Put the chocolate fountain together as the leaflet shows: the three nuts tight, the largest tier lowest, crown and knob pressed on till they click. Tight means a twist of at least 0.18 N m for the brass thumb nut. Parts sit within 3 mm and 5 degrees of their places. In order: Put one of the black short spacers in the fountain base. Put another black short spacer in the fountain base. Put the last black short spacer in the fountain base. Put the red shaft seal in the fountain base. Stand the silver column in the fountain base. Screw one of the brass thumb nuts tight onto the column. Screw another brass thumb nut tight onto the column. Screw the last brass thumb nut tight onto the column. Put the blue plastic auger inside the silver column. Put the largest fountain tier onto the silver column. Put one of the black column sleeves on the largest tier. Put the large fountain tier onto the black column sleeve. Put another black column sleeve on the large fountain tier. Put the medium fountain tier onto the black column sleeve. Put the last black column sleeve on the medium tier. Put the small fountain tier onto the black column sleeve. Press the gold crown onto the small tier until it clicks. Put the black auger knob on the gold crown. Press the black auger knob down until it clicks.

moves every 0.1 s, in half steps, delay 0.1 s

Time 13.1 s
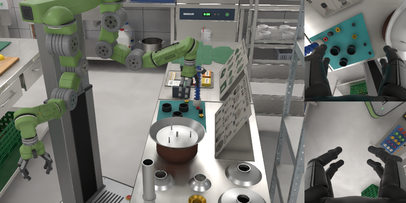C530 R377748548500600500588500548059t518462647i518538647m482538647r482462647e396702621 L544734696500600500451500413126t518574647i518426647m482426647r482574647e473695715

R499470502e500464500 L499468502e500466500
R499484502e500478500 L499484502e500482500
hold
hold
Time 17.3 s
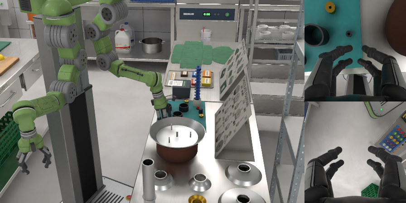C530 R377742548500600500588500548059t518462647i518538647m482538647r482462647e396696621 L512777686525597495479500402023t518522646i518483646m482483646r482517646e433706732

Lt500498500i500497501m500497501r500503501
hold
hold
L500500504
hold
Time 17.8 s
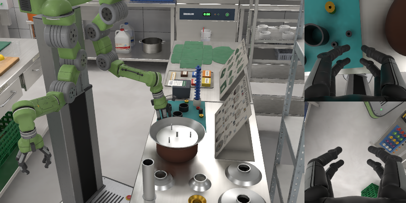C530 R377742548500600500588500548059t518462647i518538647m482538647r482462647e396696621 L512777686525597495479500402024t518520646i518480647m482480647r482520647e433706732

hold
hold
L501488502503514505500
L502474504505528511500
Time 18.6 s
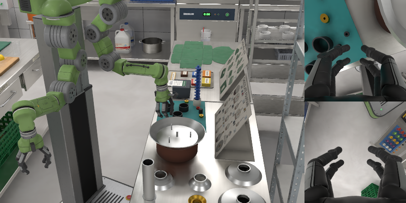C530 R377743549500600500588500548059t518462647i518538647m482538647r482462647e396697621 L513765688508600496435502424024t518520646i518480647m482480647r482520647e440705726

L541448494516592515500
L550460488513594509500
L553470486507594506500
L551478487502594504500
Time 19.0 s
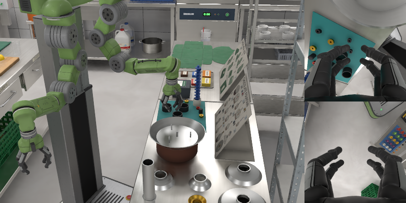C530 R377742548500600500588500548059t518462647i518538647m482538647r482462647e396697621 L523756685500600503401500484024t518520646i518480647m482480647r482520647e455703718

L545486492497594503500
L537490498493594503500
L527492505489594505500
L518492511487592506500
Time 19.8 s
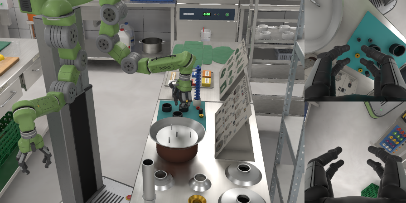C530 R377742548500600500588500548059t518462647i518538647m482538647r482462647e396697621 L533752687488599497470499595024t518520646i518480647m482480647r482520647e469703715

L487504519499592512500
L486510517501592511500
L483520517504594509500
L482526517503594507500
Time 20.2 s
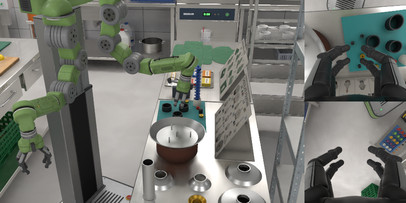C530 R377742548500600500588500548059t518462647i518538647m482538647r482462647e396697621 L530755691482598509540499592024t518520646i518480647m482480647r482520647e470704713

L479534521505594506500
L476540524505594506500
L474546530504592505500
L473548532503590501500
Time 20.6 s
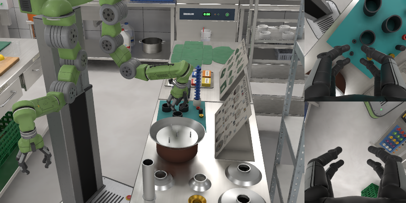C530 R377742548500600500588500548059t518462647i518538647m482538647r482462647e396697621 L525764697489597523590500544024t518520646i518480647m482480647r482520647e463713715

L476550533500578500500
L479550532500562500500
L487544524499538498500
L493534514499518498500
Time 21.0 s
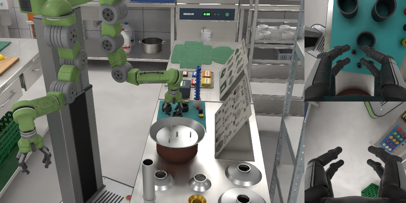C530 R377742548500600500588500548059t518462647i518538647m482538647r482462647e396697621 L522774703500597526600500499024t518520646i518480647m482480647r482520647e452719720

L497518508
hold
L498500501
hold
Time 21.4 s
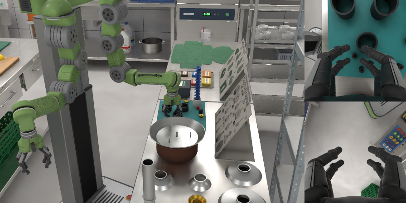C530 R377742548500600500588500548059t518462647i518538647m482538647r482462647e396697621 L521777704501597526600500496024t518520646i518480647m482480647r482520647e451719720

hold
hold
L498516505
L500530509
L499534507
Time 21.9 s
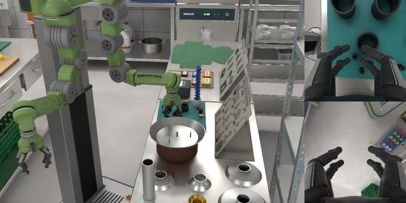C530 R377742548500600500588500548059t518462647i518538647m482538647r482462647e396697621 L521780704501597526600500496024t518520646i518480647m482480647r482520647e451719720

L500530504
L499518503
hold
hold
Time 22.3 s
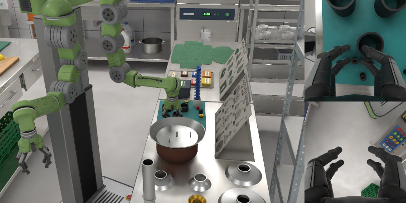C530 R377742548500600500588500548059t518462647i518538647m482538647r482462647e396697621 L521784705501597526600500496024t518520646i518480647m482480647r482520647e451719720

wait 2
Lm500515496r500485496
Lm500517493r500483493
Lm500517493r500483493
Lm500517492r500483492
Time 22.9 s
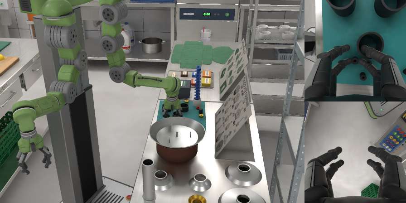C530 R377742548500600500588500548059t518462647i518538647m482538647r482462647e396697621 L521784705501597526600500496024t518520646i518480647m482486645r482514645e451719721

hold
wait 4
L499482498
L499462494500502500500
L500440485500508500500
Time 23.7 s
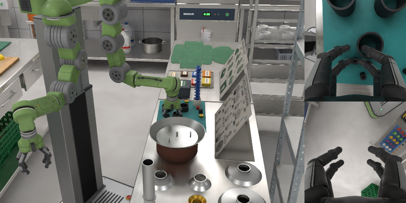C530 R377742548500600500588500548059t518462647i518538647m482538647r482462647e396697621 L521781704501597526600500496024t518520646i518480647m482486645r482514645e451719720

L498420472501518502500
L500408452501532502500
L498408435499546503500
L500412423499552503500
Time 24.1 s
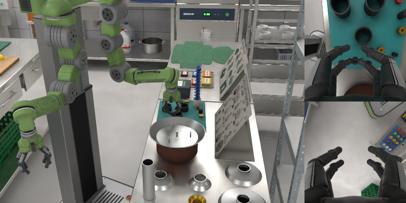C530 R377742548500600500588500548059t518462647i518538647m482538647r482462647e396697621 L521764696506597525598500478024t518520646i518480647m482486645r482514645e453717718

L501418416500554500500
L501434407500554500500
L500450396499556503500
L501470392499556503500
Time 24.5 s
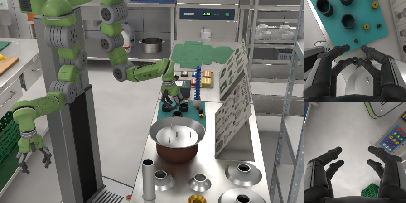C530 R377742548500600500588500548059t518462647i518538647m482538647r482462647e396697621 L521748676516596521581500441024t518520646i518480647m482486645r482514645e459713711

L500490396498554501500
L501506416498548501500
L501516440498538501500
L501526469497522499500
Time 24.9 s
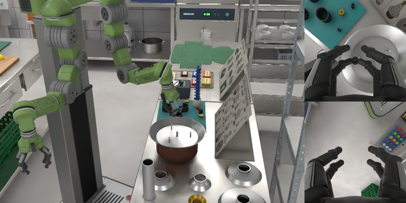C530 R377743548500600500588500548059t518462647i518538647m482538647r482462647e396697621 L522747655521597514552501415024t518520646i518480647m482486645r482514645e464713702

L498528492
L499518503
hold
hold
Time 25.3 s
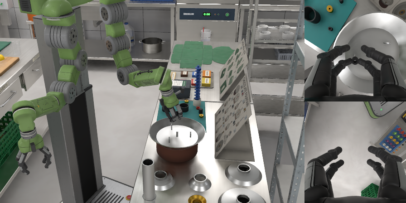C530 R377742548500600500588500548059t518462647i518538647m482538647r482462647e396697621 L522751652523597512547500412024t518520646i518480647m482486645r482514645e463715702

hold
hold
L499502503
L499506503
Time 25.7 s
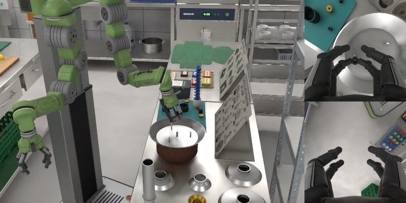C530 R377743548500600500588500548059t518462647i518538647m482538647r482462647e396697621 L522751652523597512547500412024t518520646i518480647m482486645r482514645e463715703

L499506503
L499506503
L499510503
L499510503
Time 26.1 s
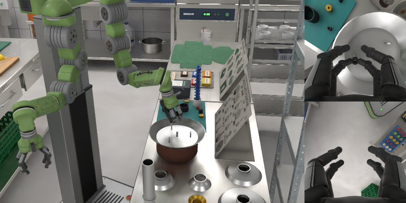C530 R377742548500600500588500548059t518462647i518538647m482538647r482462647e396697621 L522753652523597512547500412024t518520646i518480647m482486645r482514645e463715703

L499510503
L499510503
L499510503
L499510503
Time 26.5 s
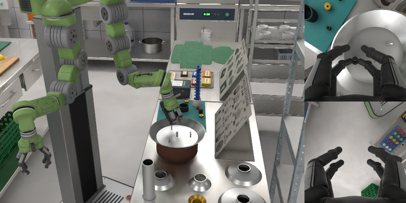C530 R377743548500600500588500548059t518462647i518538647m482538647r482462647e396697621 L522756652523597512547500412024t518520646i518480647m482486645r482514645e462715703

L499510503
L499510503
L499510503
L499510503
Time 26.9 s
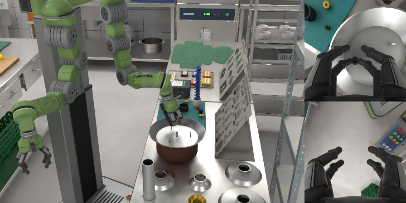C530 R377743548500600500588500548059t518462647i518538647m482538647r482462647e396697621 L522758652523597512547500412024t518520646i518480647m482486645r482514645e462716704

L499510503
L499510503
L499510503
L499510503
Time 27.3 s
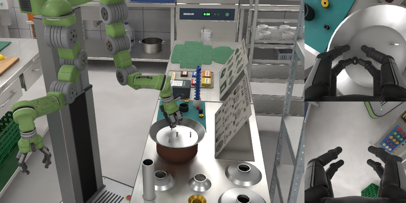C530 R377743548500600500588500548059t518462647i518538647m482538647r482462647e396697621 L522761652523597512547500412024t518520646i518480647m482486645r482514645e461716704

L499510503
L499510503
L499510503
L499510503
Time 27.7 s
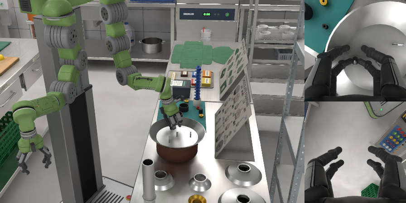C530 R377743548500600500588500548059t518462647i518538647m482538647r482462647e396697621 L522763652523597512547500412024t518520646i518480647m482486645r482514645e461716705

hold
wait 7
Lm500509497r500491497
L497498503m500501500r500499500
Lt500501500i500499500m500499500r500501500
